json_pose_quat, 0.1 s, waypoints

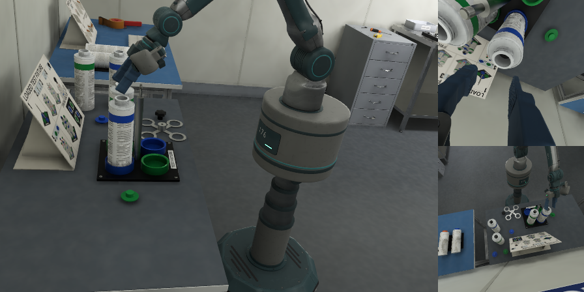R 723 -65 1081, 52 -5 -85, 10 99 0, 62. Base. Camera 1097 1119 1584, -48 -74 -48, -87 47 15
{"arm": {"position": [0.723, -0.065, 1.081], "rotation": [0.272, 0.049, 0.961, -0.012], "gripper": 0.062}, "base": [0.000, 0.000, 0.000]}

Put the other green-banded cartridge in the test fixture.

{"arm": {"position": [0.722, -0.062, 1.081], "rotation": [0.271, 0.055, 0.961, -0.017]}, "base": [0.000, -0.005, 0.000]}
